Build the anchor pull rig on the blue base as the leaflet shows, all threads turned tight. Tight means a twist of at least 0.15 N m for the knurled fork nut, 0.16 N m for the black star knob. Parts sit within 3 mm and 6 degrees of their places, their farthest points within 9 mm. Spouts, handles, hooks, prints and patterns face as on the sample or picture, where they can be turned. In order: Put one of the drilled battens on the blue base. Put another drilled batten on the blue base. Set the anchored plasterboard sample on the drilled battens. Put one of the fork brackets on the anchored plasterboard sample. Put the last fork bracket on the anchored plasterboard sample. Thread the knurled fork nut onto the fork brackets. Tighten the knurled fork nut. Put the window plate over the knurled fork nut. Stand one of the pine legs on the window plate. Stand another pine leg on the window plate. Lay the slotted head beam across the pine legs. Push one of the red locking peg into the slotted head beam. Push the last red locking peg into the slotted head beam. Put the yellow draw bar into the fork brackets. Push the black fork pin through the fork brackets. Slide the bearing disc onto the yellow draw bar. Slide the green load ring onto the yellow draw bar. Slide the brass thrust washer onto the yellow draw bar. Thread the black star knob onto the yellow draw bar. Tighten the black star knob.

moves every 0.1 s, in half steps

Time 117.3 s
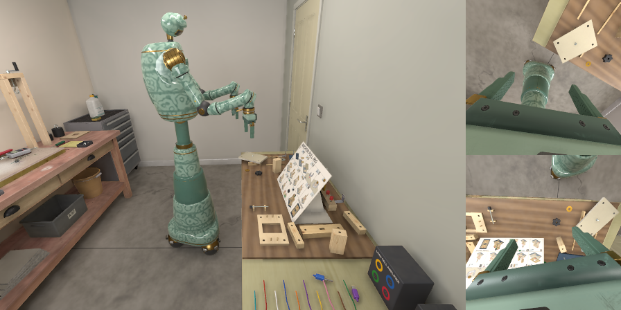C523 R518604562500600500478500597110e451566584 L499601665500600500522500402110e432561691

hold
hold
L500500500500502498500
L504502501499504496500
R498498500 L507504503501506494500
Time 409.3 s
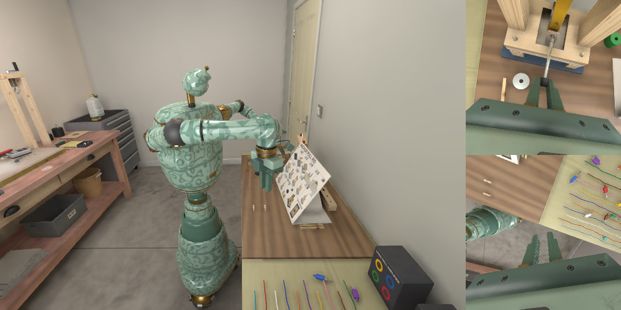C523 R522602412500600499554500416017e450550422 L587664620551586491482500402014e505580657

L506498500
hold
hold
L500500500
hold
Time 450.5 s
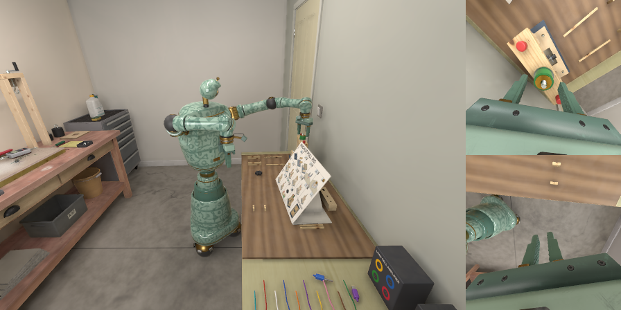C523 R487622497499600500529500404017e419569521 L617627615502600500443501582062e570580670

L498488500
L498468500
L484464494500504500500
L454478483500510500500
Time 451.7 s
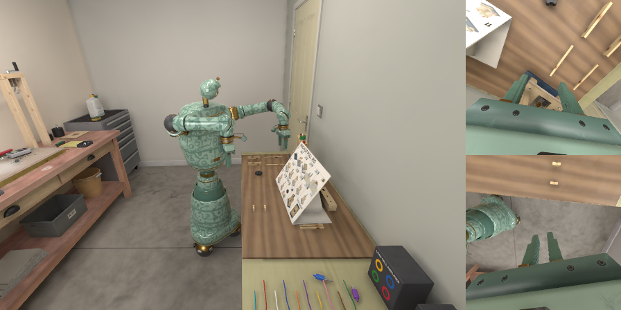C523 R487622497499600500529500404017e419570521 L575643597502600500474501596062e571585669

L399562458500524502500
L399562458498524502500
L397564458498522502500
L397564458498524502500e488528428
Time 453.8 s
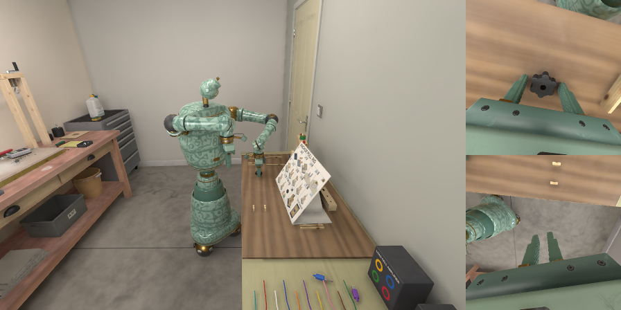C523 R487622497499600500529500404017e419569521 L535682580501600499506500600062e566605641

hold
L500498500498500500460
L500500500500500500460
L500500502500500500460
L500500502500500500490
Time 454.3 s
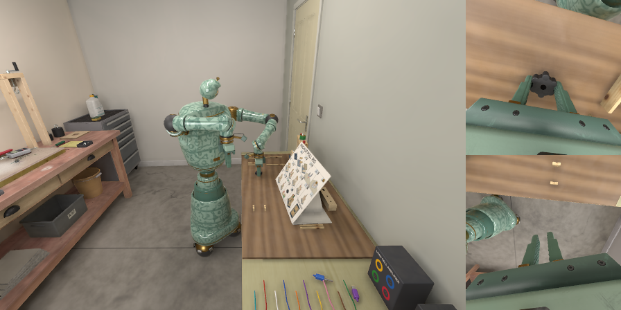C523 R487622497499600500529500404017e419569521 L535682580501600499506501600044e566605642

L500500500500500500490
L500500500500500500490
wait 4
L500480502
L504458502500498500500
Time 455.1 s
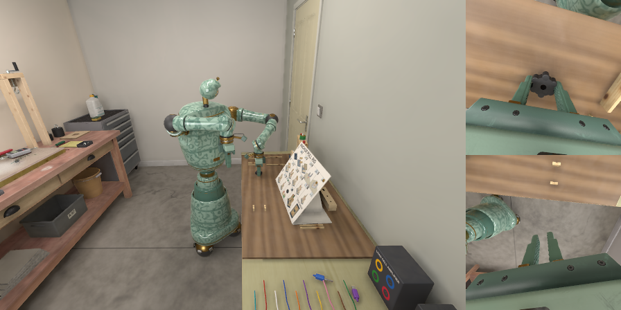C523 R487622497499600500529500404017e419569521 L535681580501600499506501600044e566604642

L522440508500486500500
L548430517500470500500
L571430528500456500500
L587432534502448500500
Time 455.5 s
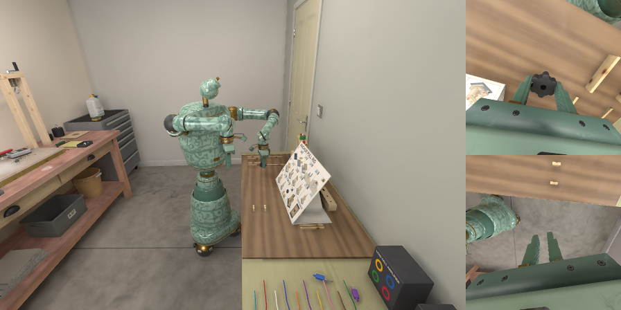C523 R487622497499600500529500404017e419569521 L545666583501600499485502599044e569597651

L593432534502444500500
L593432534502442500500
L595432534500442500500
L595432534500442498500
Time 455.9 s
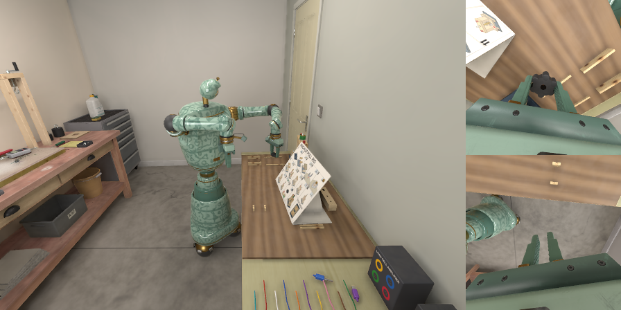C523 R487622497499600500529500404017e418569521 L566651591500600499444501583044e571591664

L595432536502442498500
L595432534502442498500
L595434534500444498500
L595434534500444498500
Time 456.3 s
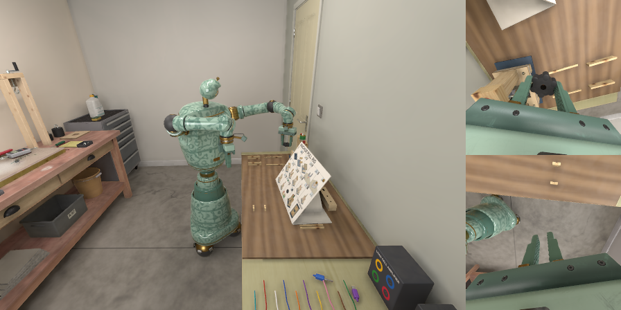C523 R487622497499600500529500404017e419569521 L585638598500600500417501555044e571585670

L595432534500442498500
L593432534502442498500
L587438532502448498500
L577444528500454498500
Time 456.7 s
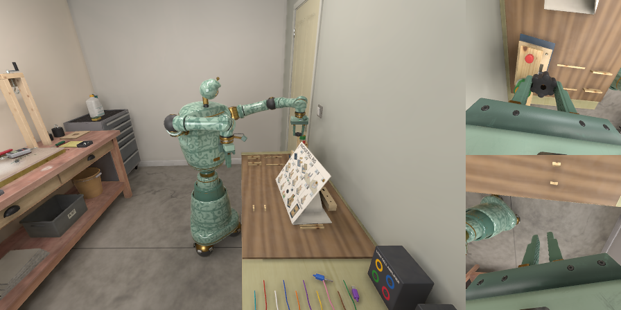C523 R487622497499600500529500404017e419569521 L608622606500600500401500510044e570579667

L560458519500464498500
L540472513502476496500
L518486506
L504494502
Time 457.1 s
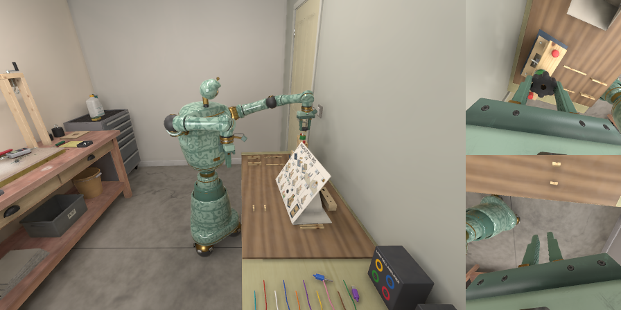C523 R487622497499600500529500404017e419569521 L617616610501600500400501491044e568576662

L500498502500500500500
hold
hold
L498510510
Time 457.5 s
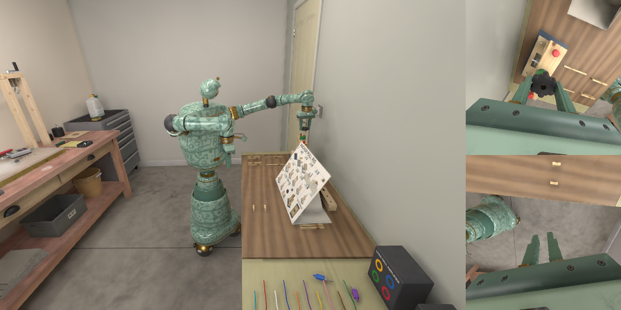C523 R487622497499600500529500404017e419569521 L617615610501600500400501491044e568576662

L498518520
L497522524
L497522524
L498518514
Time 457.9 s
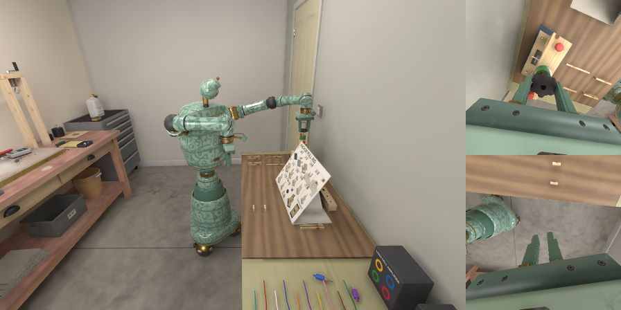C523 R487622497499600500529500404017e419569521 L617620614501600500400501491044e570578668

L498512506
L498508502
L500506500
L500504500
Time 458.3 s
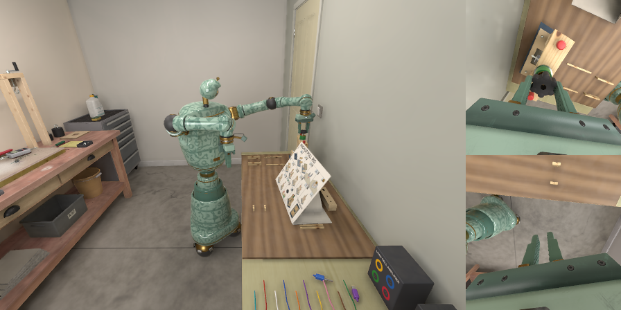C523 R487622497499600500529500404017e419569521 L617623615501600500400501491044e570580669

hold
hold
hold
L498504502
L498508502500508500500
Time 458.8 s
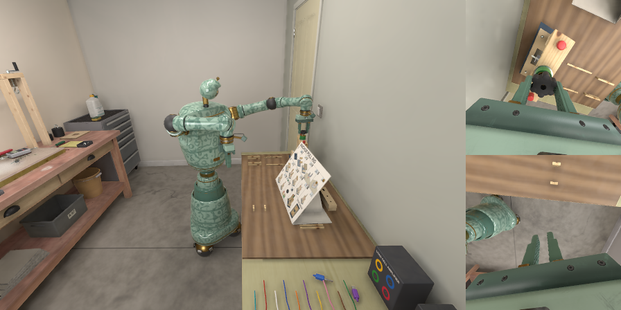C523 R487622497499600500529500404017e419569521 L617623615501600500400501491044e570580670

L500506502500548500500
L500504500500592500500
L500504500500610502500
L500504500502614502500
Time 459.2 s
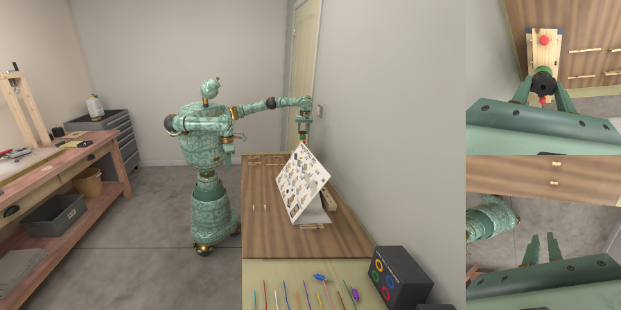C523 R487622497499600500529500404017e419569521 L617624615501600500411501546044e570579670

L500504502502616502500
L500502502500616502500
L500502502500614502500
L500502502502614500500
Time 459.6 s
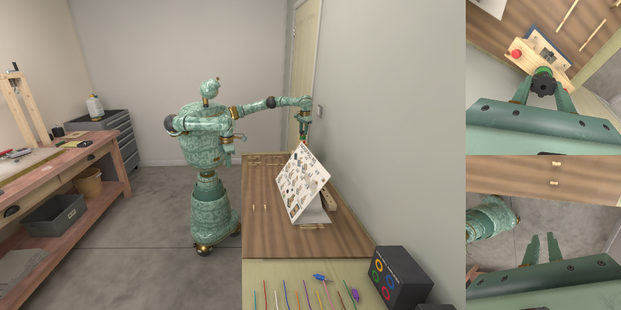C523 R487622497499600500529500404017e419569521 L617624615501600500479501598044e570578670

L498502502502614500500
L498502502502614502500
L500502502502616502500
L500502502502616500500
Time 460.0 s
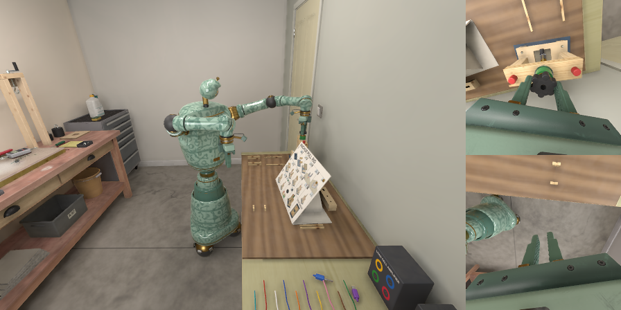C523 R487622497499600500529500404017e419569521 L617624615501600499561500579044e569577670

L500502502502614500500
L500502504502614500500
L500502504502614500500
L500502502502614500500
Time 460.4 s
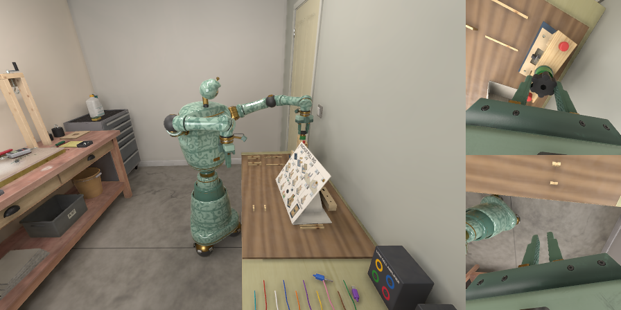C523 R487622497499600500529500404017e419569521 L617624615501600499600499504044e569575670

L500502502502614500500
L500502502502614500500
L500502502502616500500
L500502502502616500500
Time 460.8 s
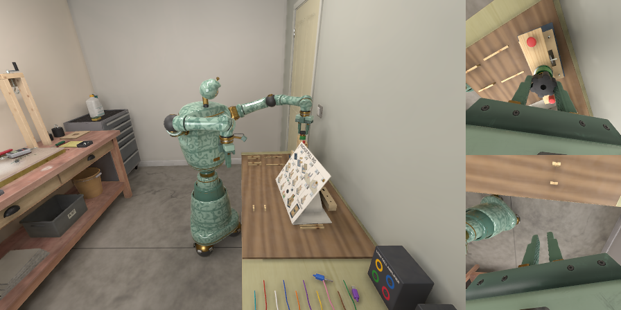C523 R487622497499600500529500404017e419569521 L617624615501600500567499426044e569574669

L502502502502614500500
L502502502502606500500
L500502502500566500500
L500502502500524498500
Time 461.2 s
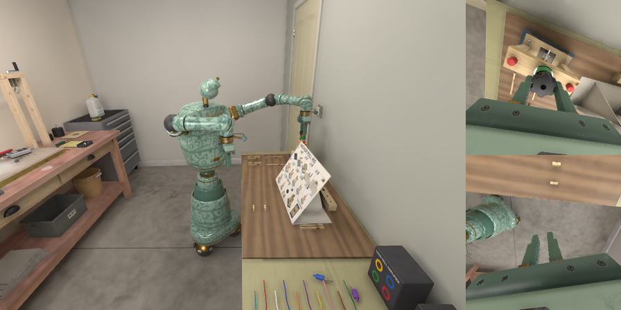C523 R487622497499600500529500404017e419569521 L617624615500600500503500400044e568574669

hold
hold
L502502502500500500513
hold
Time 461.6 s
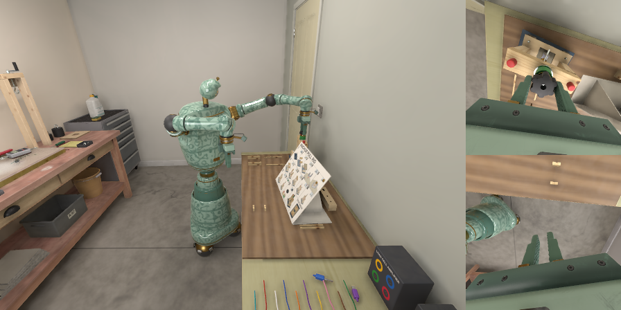C523 R487622497499600500529500404017e419569521 L617624615500600500500500400057e568574669

hold
hold
L498496500500490498500
L498498500500450498500
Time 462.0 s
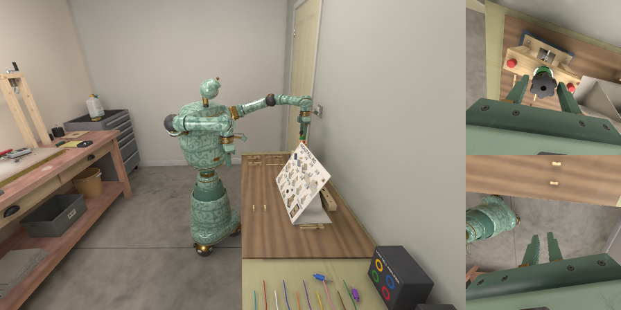C523 R487622497499600500529500404017e419569521 L617624615501600500503500400057e568574669

L500498502500410500500e500496496
L500498502500392500500
L498498500500386498500
L498500500500386498500
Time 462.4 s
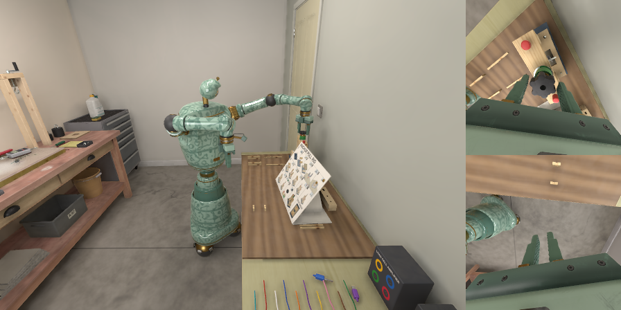C523 R487622497499600500529500404017e419569521 L617624615501600500572499431057e568574669

L500500502500386498500
L500498502500386500500
L498498500500386500500
L498500500500386498500
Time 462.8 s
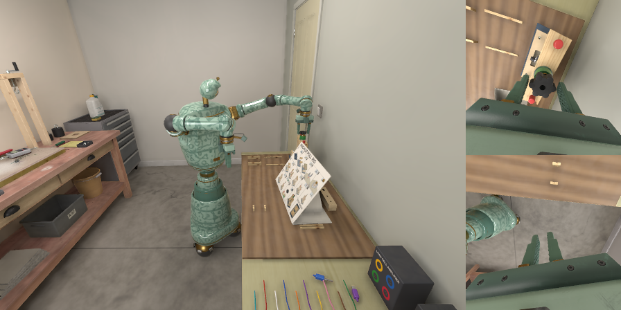C523 R487622497499600500529500404017e419569521 L617624615500600500599499511057e569575669

L498500502500388498500
L500498500500388498500
L500498500500386498500
L498498500500386498500
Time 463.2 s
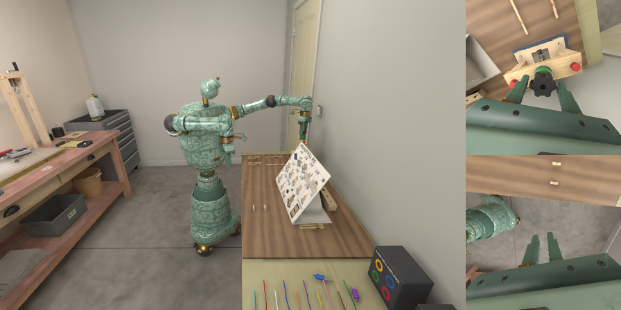C523 R487622497499600500529500404017e419569521 L617624615501600501564499576057e569576669

L498500502500386498500
L500500502500386498500
L500500500498388498500
L500500500498388498500
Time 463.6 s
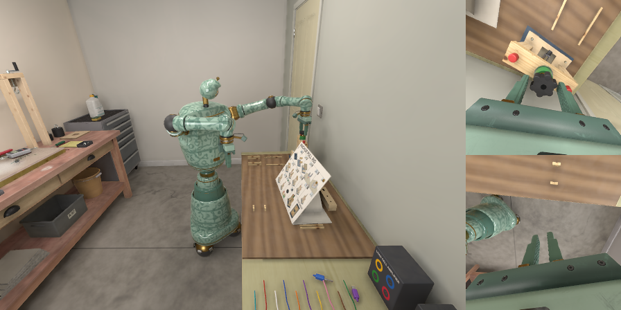C523 R487622497499600500529500404017e419569521 L617624615501600500483500598057e570578670

L498498502500386500500
L498498502500386500500
L498500500500386498500
L498500500500386500500
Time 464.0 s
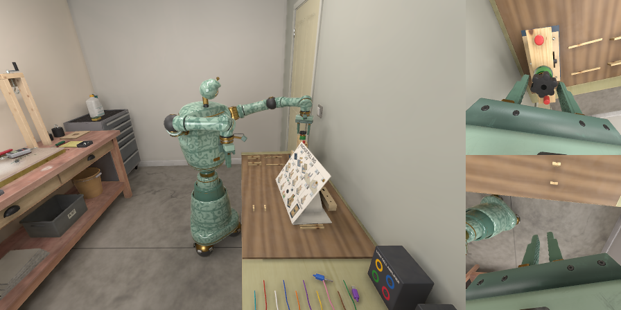C523 R487622497499600500529500404017e419569521 L617624615501600500408501540057e570580670

L500498500500388500500
L500498500500388498500
L498498502500394498500e502502502
L498498502500434500500
